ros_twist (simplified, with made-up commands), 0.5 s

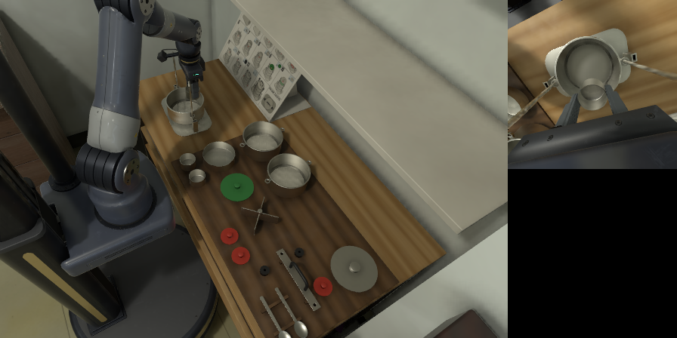R 403 315 104, 0 1 -100, 9 100 1, 49. Base. Camera 69 -564 907, 35 48 -80, 86 -51 7

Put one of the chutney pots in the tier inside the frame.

twist: {linear: {x: -0.002, y: -0.001, z: -0.035}, angular: {x: 0.00, y: 0.00, z: 0.00}}
gripper: {position: 0.039}
cmd_vel: {linear: {x: 0.000, y: 0.000}, angular: {z: 0.000}}
